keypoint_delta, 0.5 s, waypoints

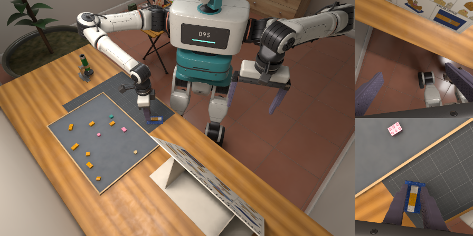R -141 822 636, 0 100 0, -6 0 100, 27. L 246 567 479, 0 100 0, -97 0 24, 128. Base. Camera 1665, 0 80 60, 100 0 0

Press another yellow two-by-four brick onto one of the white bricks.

R500492500499501500499500500 L500500500 B500500502
